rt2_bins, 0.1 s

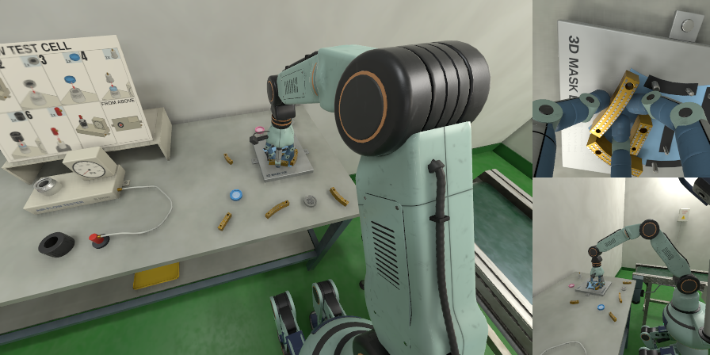R 516 34 853, -5 2 -100, 94 -35 -5, 16, tips 0 -21 147, 12 7 145, -12 7 145. Base. Head -14 52. Camera 62 192 1364, 60 -15 -79, -24 -97 0

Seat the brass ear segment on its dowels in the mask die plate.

0 128 128 130 128 128 128 218 128 125 128 133 131 128 124 131 128 128 128 128 128 128
